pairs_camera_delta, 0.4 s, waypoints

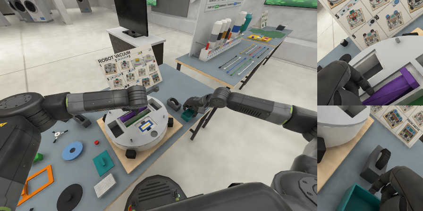R 188 43 652, -1 66 75, -66 -56 50, 31, tips 15 14 124, 15 77 126, 6 43 67, -10 40 59, -21 40 54. L -134 33 582, 0 66 75, 67 56 -49, 11, tips 15 -30 125, 16 -66 126, 7 -45 63, -11 -43 56, -22 -41 51. Base. Head -11 46. Camera 1376, 1 -66 -75

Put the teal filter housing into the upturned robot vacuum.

R: position x=-1 y=-10 z=-12 grip=-15 thumb thumb_x=+1 thumb_y=+19 thumb_z=-3 index index_x=+2 index_y=-19 index_z=-4 middle middle_x=+0 middle_y=+1 middle_z=-4 ring ring_x=-1 ring_y=+2 ring_z=-2 little little_x=+0 little_y=+2 little_z=-3 | L: position x=+0 y=+0 z=+0 grip=+8 thumb thumb_x=+0 thumb_y=+8 thumb_z=+0 index index_x=+0 index_y=-6 index_z=+0 middle middle_x=+0 middle_y=+1 middle_z=+4 ring ring_x=+0 ring_y=+2 ring_z=+2 little little_x=+0 little_y=+1 little_z=+2 | base forward=+0 left=+0 turn_left=+0.0
